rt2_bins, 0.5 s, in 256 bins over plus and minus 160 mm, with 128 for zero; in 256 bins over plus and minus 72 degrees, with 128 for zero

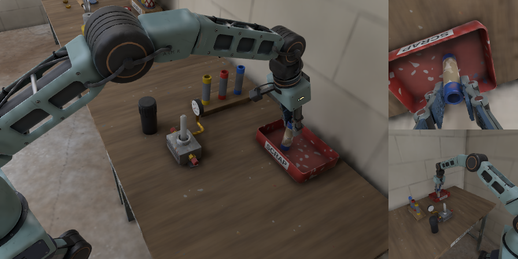R 733 -278 96, 33 -14 -93, 37 93 0, 26. Base. Camera 85 -510 662, 53 50 -68, 70 -72 2

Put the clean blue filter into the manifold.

0 128 128 128 128 128 128 173 128 128 128
